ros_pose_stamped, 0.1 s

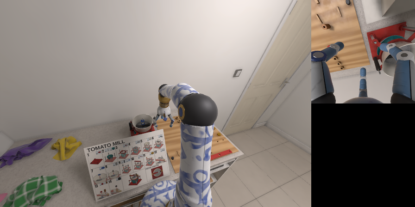R 509 -78 1096, 1 0 -100, 72 70 1, 93, tips 0 -60 147, 46 27 147, -44 26 146. Base. Camera 24 125 1621, 78 -24 -57, -30 -96 0
pose: {position: {x: 0.5088, y: -0.0783, z: 1.0961}, orientation: {x: 0.388, y: 0.922, z: 0.004, w: 0.004}}
gripper: {position: 0.0933}
thumb: {thumb_x: 0.0000, thumb_y: -0.0595, thumb_z: 0.1467}
index: {index_x: 0.0463, index_y: 0.0266, index_z: 0.1467}
middle: {middle_x: -0.0443, middle_y: 0.0256, middle_z: 0.1464}
base: {forward: 0.0000, left: 0.0000, turn_left: 0.000}

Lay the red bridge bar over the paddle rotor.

pose: {position: {x: 0.4788, y: -0.1213, z: 1.0761}, orientation: {x: 0.372, y: 0.928, z: 0.002, w: -0.001}}
gripper: {position: 0.0740}
thumb: {thumb_x: 0.0000, thumb_y: -0.0516, thumb_z: 0.1468}
index: {index_x: 0.0363, index_y: 0.0206, index_z: 0.1437}
middle: {middle_x: -0.0334, middle_y: 0.0196, middle_z: 0.1414}
